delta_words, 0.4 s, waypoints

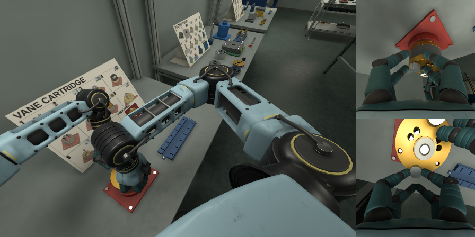R -122 460 139, 0 100 0, 20 0 98, 17, tips 19 -16 130, 19 17 130, -19 6 130, -19 -4 131. L -219 470 205, 13 88 -45, 96 -1 27, 26, tips 19 22 131, 19 -20 131, -19 -22 131, -19 22 131. Base. Camera 574, 0 76 65, 100 0 0

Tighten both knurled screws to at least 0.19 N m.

R up 1 tipaway 0 close 15t500523489i499464478m500467475r500534473 L left 4 near 1 ccw 12 open 3t500501500i500498500m500500501r500500501 B500500500
